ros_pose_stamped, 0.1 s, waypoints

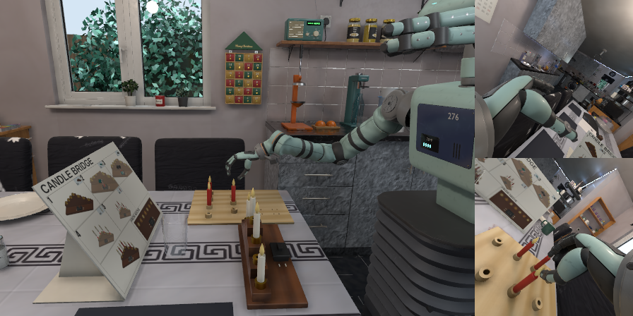R 594 -347 128, 40 -5 -92, 91 -11 40, 28, tips 13 19 104, 20 60 105, 5 60 105. L 457 356 505, 85 -51 -15, -52 -85 -4, 81, tips 13 10 103, 18 -89 104, 3 -89 105. Base. Camera 637 672 464, -5 -96 -26, -100 5 2
right_pose: {position: {x: 0.5945, y: -0.3466, z: 0.1280}, orientation: {x: 0.731, y: 0.651, z: 0.137, w: 0.152}}
right_gripper: {position: 0.0283}
right_thumb: {thumb_x: 0.0128, thumb_y: 0.0191, thumb_z: 0.1042}
right_index: {index_x: 0.0198, index_y: 0.0597, index_z: 0.1052}
right_middle: {middle_x: 0.0051, middle_y: 0.0602, middle_z: 0.1049}
left_pose: {position: {x: 0.4568, y: 0.3558, z: 0.5045}, orientation: {x: 0.726, y: -0.216, z: 0.632, w: 0.160}}
left_gripper: {position: 0.0806}
left_thumb: {thumb_x: 0.0127, thumb_y: 0.0103, thumb_z: 0.1033}
left_index: {index_x: 0.0178, index_y: -0.0890, index_z: 0.1043}
left_middle: {middle_x: 0.0034, middle_y: -0.0895, middle_z: 0.1053}
base: {forward: 0.0000, left: 0.0000, turn_left: 0.000}

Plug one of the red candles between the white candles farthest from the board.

right_pose: {position: {x: 0.5949, y: -0.3472, z: 0.0951}, orientation: {x: 0.728, y: 0.655, z: 0.135, w: 0.152}}
right_gripper: {position: 0.0278}
right_thumb: {thumb_x: 0.0132, thumb_y: 0.0179, thumb_z: 0.1050}
right_index: {index_x: 0.0198, index_y: 0.0595, index_z: 0.1054}
right_middle: {middle_x: 0.0051, middle_y: 0.0589, middle_z: 0.1050}
left_pose: {position: {x: 0.4570, y: 0.3557, z: 0.5044}, orientation: {x: 0.726, y: -0.217, z: 0.633, w: 0.159}}
base: {forward: 0.0000, left: 0.0004, turn_left: 0.000}
